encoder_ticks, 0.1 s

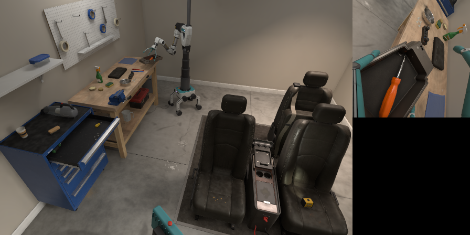R joints 15 1 -26 122 1 -91 70, 606 -53 631, 66 22 -72, 61 -71 35, 175, tips 0 -102 194, 108 63 182, -99 61 189. Torso joints 493. Base. Camera 1513 2783 1748, -34 -72 -60, -90 43 0
2216,2064,1756,3438,2059,1013,2842,175,0,-102,194,108,63,182,-99,61,189,493,0,0,2048

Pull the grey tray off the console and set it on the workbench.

2233,2169,1873,3440,2302,1027,2702,175,0,-82,199,108,63,182,-80,41,199,493,0,0,2048
